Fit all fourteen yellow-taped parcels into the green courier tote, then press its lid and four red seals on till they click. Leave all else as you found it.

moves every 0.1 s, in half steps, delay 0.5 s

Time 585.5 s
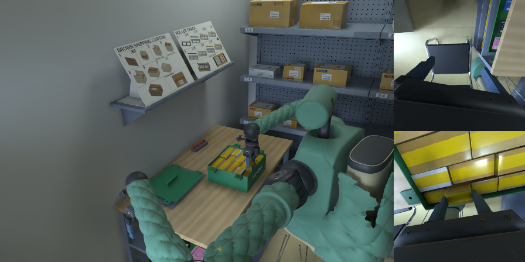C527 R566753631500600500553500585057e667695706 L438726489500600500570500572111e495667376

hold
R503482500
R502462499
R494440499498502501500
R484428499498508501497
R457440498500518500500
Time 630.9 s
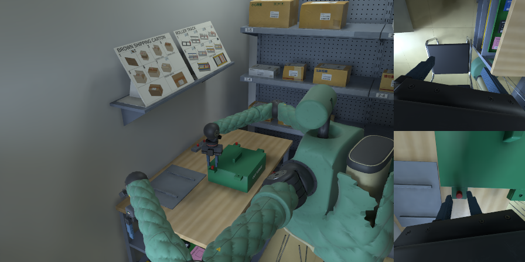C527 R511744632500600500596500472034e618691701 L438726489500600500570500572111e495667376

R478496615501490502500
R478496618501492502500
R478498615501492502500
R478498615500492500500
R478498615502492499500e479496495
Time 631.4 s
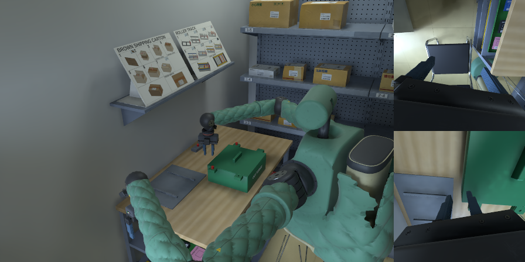C527 R506741656500600500597500477034e624690703 L438726489500600500570500572111e495667376

R477498614503492500500e474490494
R476496615501490502500
R477496614501490502500
R478496618501492502500
R478506615501492502503
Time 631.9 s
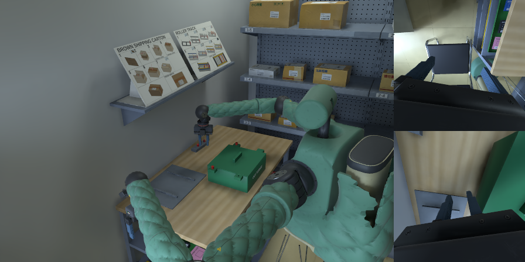C527 R500740686500600499599500485034e626689703 L438726489500600500570500572111e495667376

R478522608501492502500e446510482
R482550586503494500500e447520481
R490576559503496500500e459532483
R496584529
R501562512
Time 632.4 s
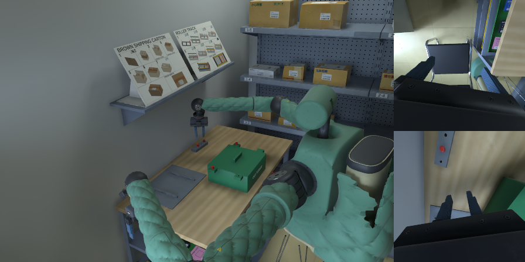C527 R495741713500600499600500492034e621688702 L438726489500600500570500572111e495668376

R500534500
R503518498
hold
hold
hold
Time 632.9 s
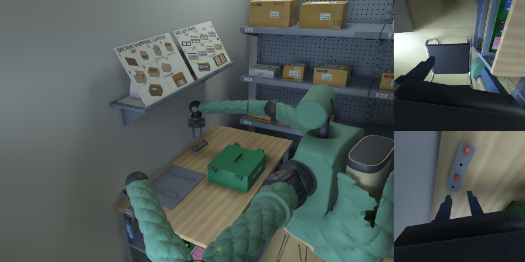C527 R490756733500600499600500497037e613695699 L438726489500600500570500572111e495667376

hold
hold
R503506508
R504520519
R502542528
R503558529
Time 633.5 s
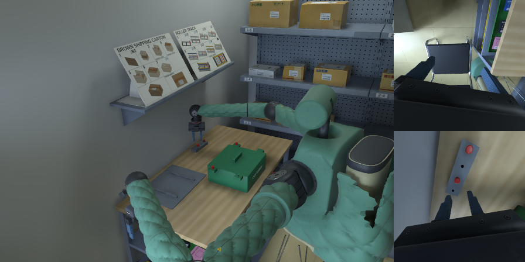C527 R490760733500600500600500497037e613696699 L438726489500600500570500572111e495667376

R505556521e470530485
R504540509e476518487
R501516502
hold
hold
R503498500500500500470
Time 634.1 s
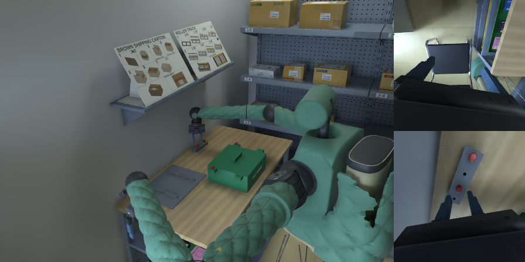C527 R491770738500600500600500497037e610702697 L438726489500600500570500572111e495667376

hold
hold
hold
hold
hold
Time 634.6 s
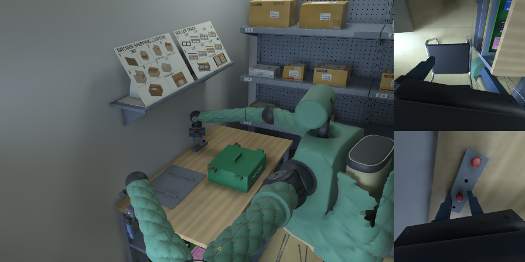C527 R490773739500600500600500497037e610702697 L438726489500600500570500572111e495667376

R503482498
R503464498
R503440500
R503424500
R503402500e487456499
R503390498
R506384491
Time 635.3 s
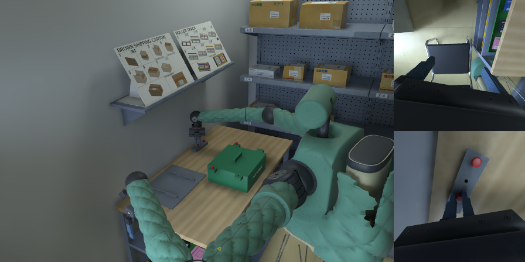C527 R490772739500600500600500497014e610701697 L438726489500600500570500572111e495667376

R511396478
R525426453e520472508
R536456423e541484513
R545482405
R548494395
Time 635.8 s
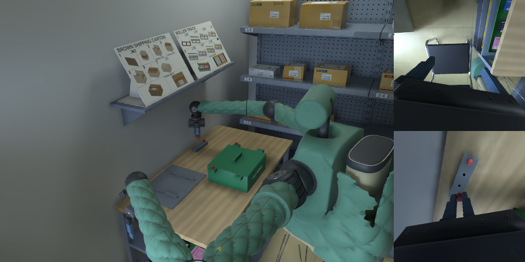C527 R490750738500600500600500497014e612690699 L438726489500600500570500572111e495667376

R549498392
R549500392e540510508
R547500393e532504507 Le485508510
R549500389e531506505
R549502389e525508504 Le485518510
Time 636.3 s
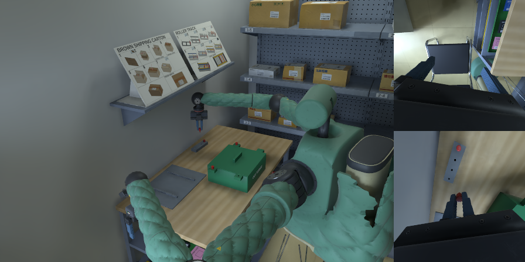C527 R498736722500600501600500497014e625686703 L438726489500600500570500572111e495667376

R548498391e520502503
R549502392
R548496391
R551500391
R549500392
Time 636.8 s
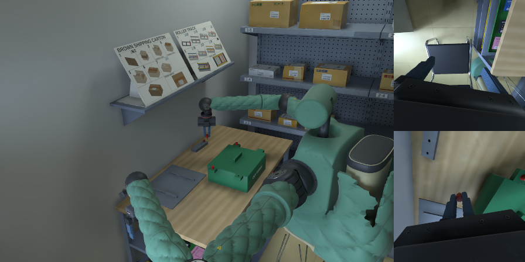C527 R509736694500600501600500497014e637686705 L438726489500600500570500572111e495666376

R549500392e494504499
R547500393e489502498
R548500391e487500499
R548498391
R548500395
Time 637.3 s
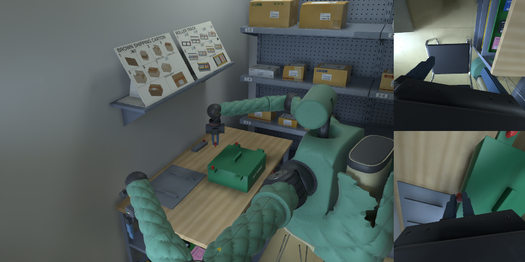C527 R521736667500600501600500497014e642688706 L438726489500600500570500572111e495667376

R549496392
R547498393
R549500392e455502492
R543504404
R537510420
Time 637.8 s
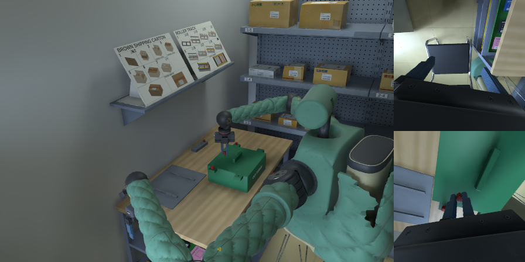C527 R533736639500600500600500497014e639688706 L438726489500600500570500572111e495668376

R525524448
R513532476
R505530494
R504520499
R503508500
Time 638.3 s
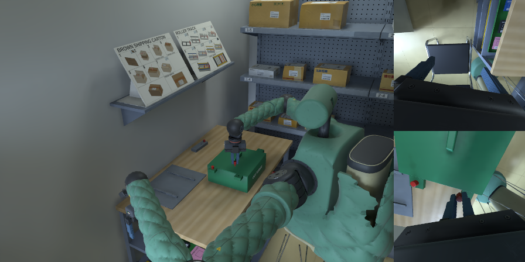C527 R544737613500600500600500497014e630689704 L438726489500600500570500572111e494667376

hold
hold
hold
hold
R503504500
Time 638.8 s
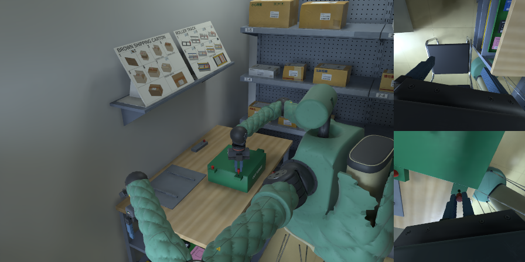C527 R546743608500600500600500497014e628693703 L438726489500600500570500572111e494667376

R502510499
R502514499
R502516499
R503518500501500502500
R503518500
R504510499
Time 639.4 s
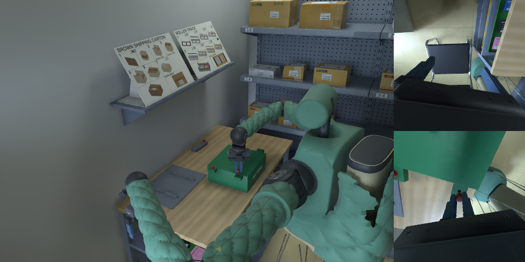C527 R546745608500600500600500497014e628694703 L438726489500600500570500572111e494667376

hold
hold
R503504500
R503510500
R504514499
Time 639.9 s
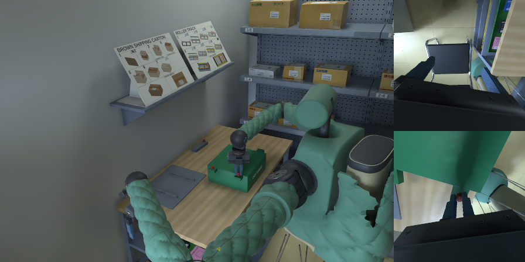C527 R546750608500600500600500497014e628697703 L438726489500600500570500572111e494667376

R503518498
hold
hold
R503512498
R503506498
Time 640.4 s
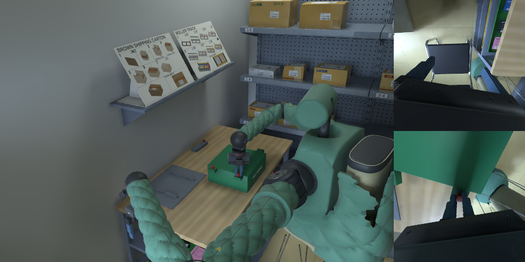C527 R546750608499600500600501497014e629697703 L438726489500600500570500572111e495667376

hold
hold
hold
hold
R503500498
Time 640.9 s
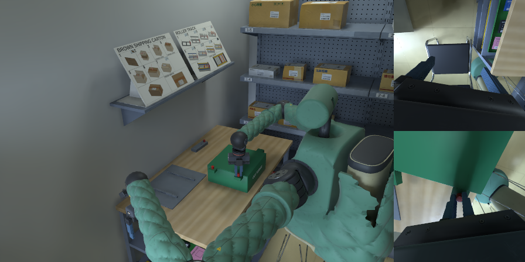C527 R546750608500600501600500497014e628697703 L438727489500600500570500572111e494667376

R503496498e496494501
R503494498
hold
hold
hold
hold
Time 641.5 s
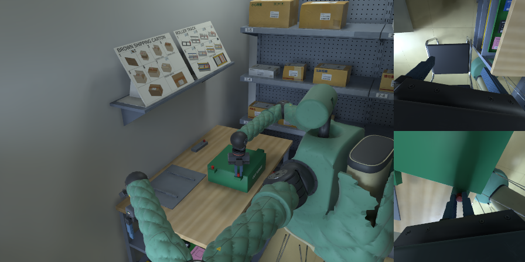C527 R546750608500600501600500497014e628697703 L438726489500600500570500572111e494667376

R503494498500500500520
hold
hold
hold
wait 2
R501490502
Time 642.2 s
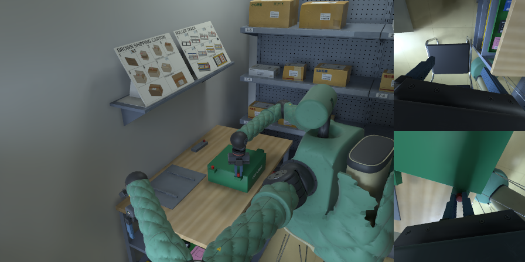C527 R546750608500600501600500497015e628696703 L438726489500600500570500572111e495667376

R503474500
R500460510
R494450526
R486460554
R477476582
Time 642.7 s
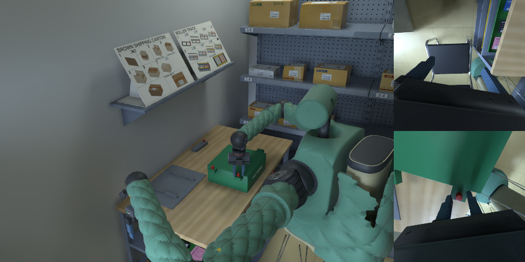C527 R546749608500600501600500497034e628696703 L438726489500600500570500572111e494667376

R472492603
R470498607e541496506
R468498608500500500500e536492506
R467498609
R467498609
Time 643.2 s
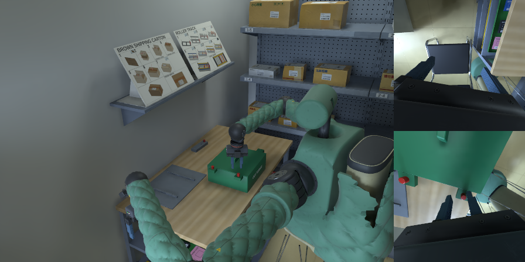C527 R542740618500600501600500497034e634691705 L438726489500600500570500572111e494667376

R467494606
R469498609
R468500611e506496501
R468498611
R467496609
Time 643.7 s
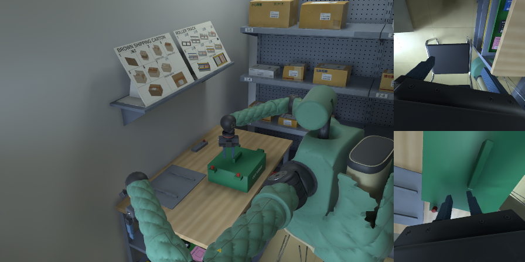C527 R534740646500600500600500497034e645689706 L438726489500600500570500572111e495668376

R467498606
R467498606
R468498608e479498498
R467498606e473494497
R467496609e461496496
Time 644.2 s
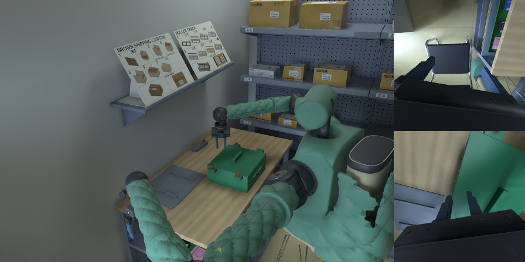C527 R525740674500600500600500497034e647689707 L438726489500600500570500572111e495668376

R469498605e458502495 Le487514509
R467496609501500502503e454504493
R467494609e445498492
R470500607e441504490
R467498609e432502487
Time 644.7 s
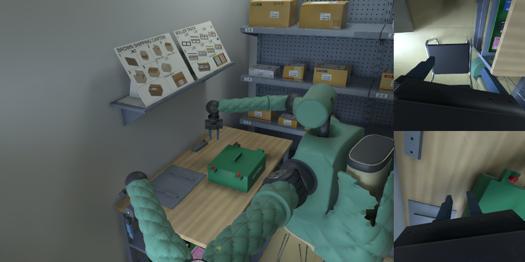C527 R516740702500600500600500497034e643688706 L438726489500600500570500572111e495667376

R468508603e424502485
R469526598
R476550578
R485574552
R496580525
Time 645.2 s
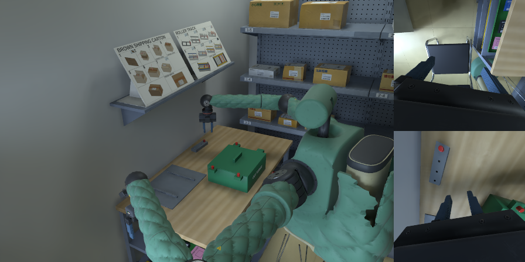C527 R508741727500600499600500497037e635688705 L438726489500600500570500572111e495667376

R500562507
R502534499
hold
R502500499
hold
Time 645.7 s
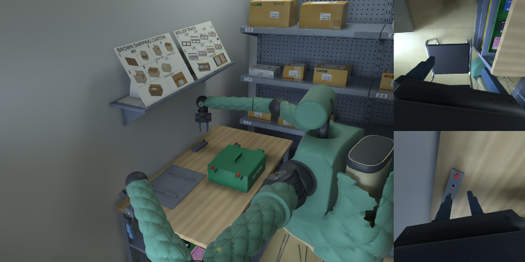C527 R502755748500600499600500497037e621694702 L438726489500600500570500572111e495667376

hold
hold
R504508509e475502493
R504522519
R502542528
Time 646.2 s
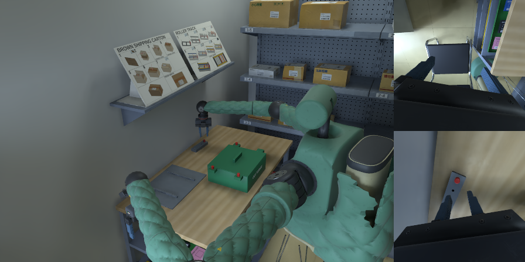C527 R502760748500600500600500497037e620696701 L438726489500600500570500572111e495667376

R502558528
R502554520
R503540508
R504518502
R504504499
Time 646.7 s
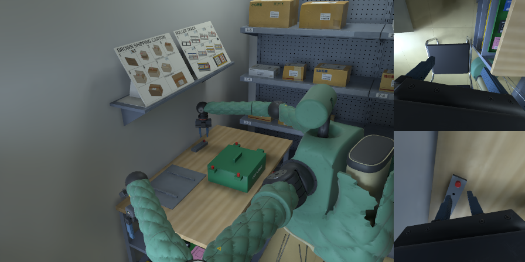C527 R502763750500600500600500497037e619696701 L438726489500600500570500572111e495667376

R503496500500500500500
R502496499500500500470
hold
hold
hold
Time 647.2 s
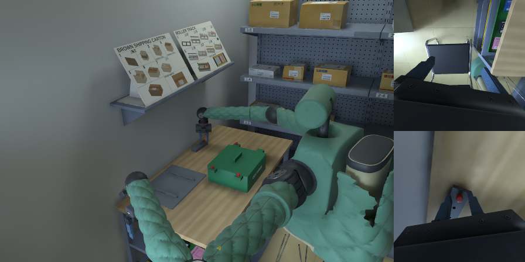C527 R502774754500600500600500497037e616702699 L438726489500600500570500572111e495667376

hold
hold
hold
hold
R504482499
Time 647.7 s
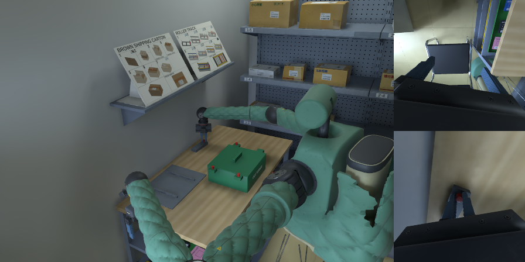C527 R502773754500600500600500497014e616702699 L438726489500600500570500572111e495667376

R504466499
R503442500e484472499
R503426498
R502402499
R503392498
R508386494
R518400485e505454504
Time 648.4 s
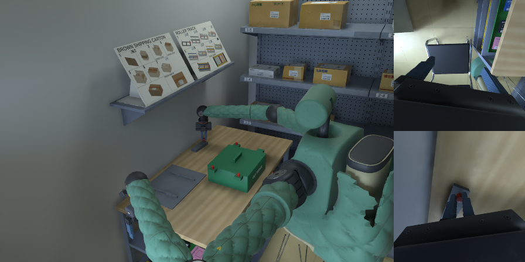C527 R502768754500600500600500497014e617699700 L438726489500600500570500572111e495667376

R542424466
R564454445
R581482431
R586492425
R587498422e591508512
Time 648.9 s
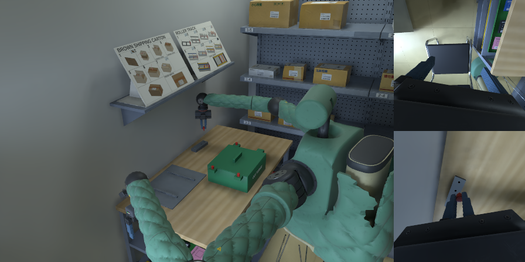C527 R503742752500600500600500497014e621688702 L438726489500600500570500572111e495667376

R587500422e586504508
R587502422e579502505
R589502421e584506502
R589500421e582506499
R587498422e575506496
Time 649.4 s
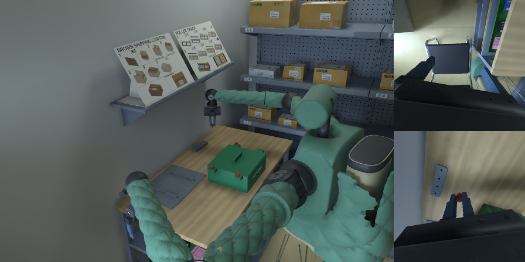C527 R522736736499600501600501497014e646686707 L439726489500600500570500572111e495667376

R589498421e576506493
R589502421e572506491
R590500420e575500489
R589502421
R589498421
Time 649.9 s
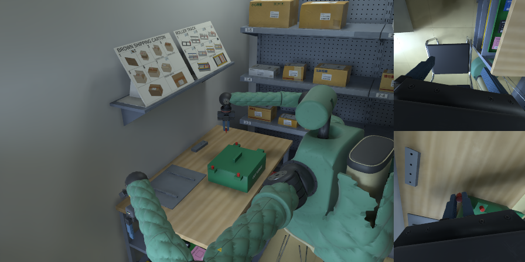C527 R543736715499600501600501497014e670686707 L438726489500600500570500572111e495667376

R587498422
R587500422
R585502423e568496479
R578506430
R566512441
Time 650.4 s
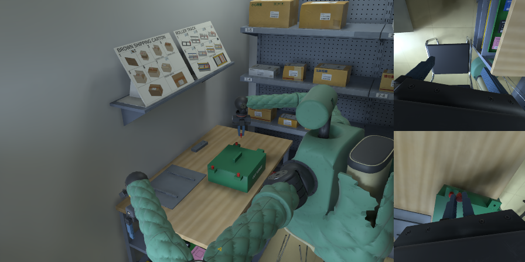C527 R565736695499600501600501497014e692686703 L438726489500600500570500572111e495668376

R544524462
R522534482
R508530494
R503522498
hold
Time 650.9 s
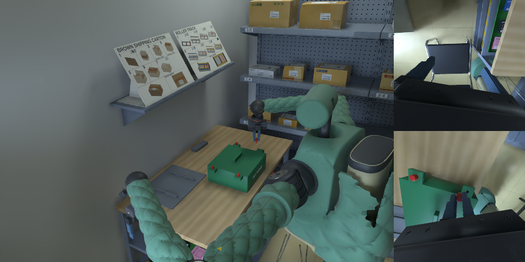C527 R585737677499600501600501497014e710686697 L438726489500600500570500572111e494667376

R503502500
hold
R503498500
hold
hold
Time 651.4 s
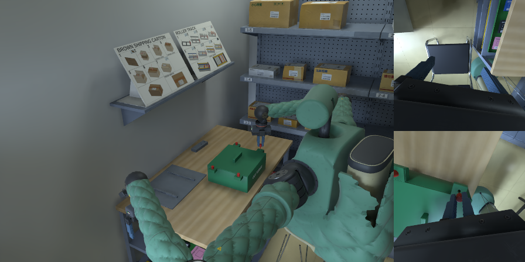C527 R587744675500600500600500497014e712688696 L438726489500600500570500572111e494668376

hold
hold
R502498499
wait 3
R501506502
R501512502
R500516500
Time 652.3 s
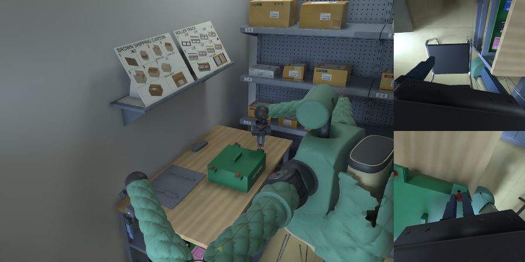C527 R587744674500600500600500497014e712688696 L438726489500600500570500572111e494667376

R502516499
R503518500
R504518499
R503512500
hold
hold
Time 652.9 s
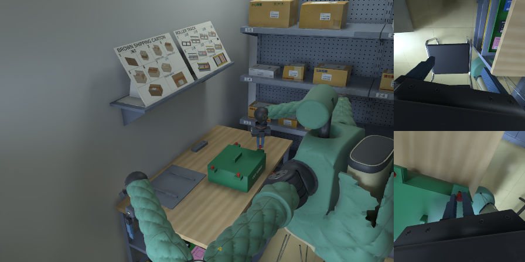C527 R587747675500600500600500497014e711689696 L438726489500600500570500572111e494667376

hold
R502504499
R502510499
R502516499
R500520500
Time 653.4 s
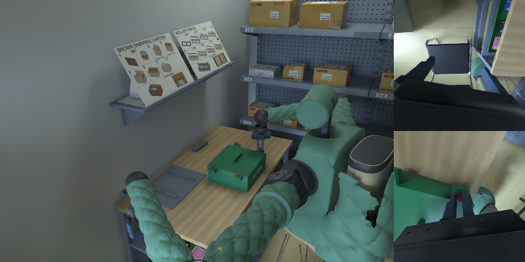C527 R587750675500600500600500497014e711690696 L438726489500600500570500572111e494667376

hold
hold
R500514500
R500508500
R500506500
hold
